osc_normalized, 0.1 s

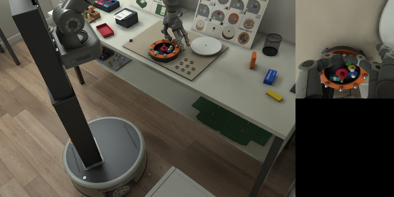R 628 76 896, 0 0 -100, 40 -92 0, 9, tips 0 -19 158, 30 94 176, 0 13 160, -30 100 175. Base. Camera -29 -1152 1847, 24 65 -72, 90 -43 -9

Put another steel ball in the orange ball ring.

[0.000, 0.000, 0.000, 0.000, 0.000, 0.000, 0.80, 0.000, 0.000, 0.000, 0.000, 0.043, -0.022, 0.000, 0.007, 0.000, 0.000, 0.038, -0.022, 0.000, 0.000, 0.000]
